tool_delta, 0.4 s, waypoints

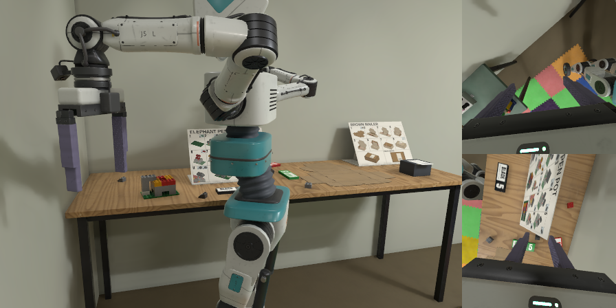R 172 163 1772, -13 99 -4, -31 0 95, 52. L -255 165 605, 0 100 0, 27 0 96, 128. Base. Camera 1257, 0 20 98, 100 -1 0

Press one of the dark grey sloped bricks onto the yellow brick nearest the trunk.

R438504576500500501500 L500500500500500500500 B500500500
